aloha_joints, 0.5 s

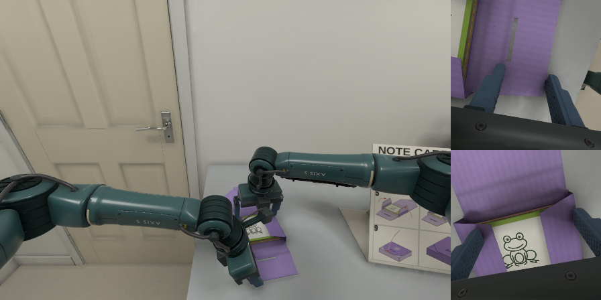R joints 93 31 -101 93 -97 77 57, 522 -124 36, 18 -2 -98, 10 -99 3, 108. L joints 87 16 -99 108 -103 57 11, 372 -88 18, 8 -42 -91, -99 -10 -4, 49. Torso joints 320. Base. Camera 119 -5 459, 89 -5 -44, -6 -100 0
[1.511, 0.278, -1.735, 1.887, -1.799, 0.995, 0.184, 0.45, 1.624, 0.538, -1.755, 1.615, -1.698, 1.345, 0.999, 0.98, 0.320, 0.000, 0.000, 0.000]

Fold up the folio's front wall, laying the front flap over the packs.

[1.511, 0.275, -1.739, 1.906, -1.824, 0.998, 0.214, 0.44, 1.612, 0.539, -1.761, 1.610, -1.699, 1.334, 0.989, 0.98, 0.320, 0.000, 0.000, 0.000]
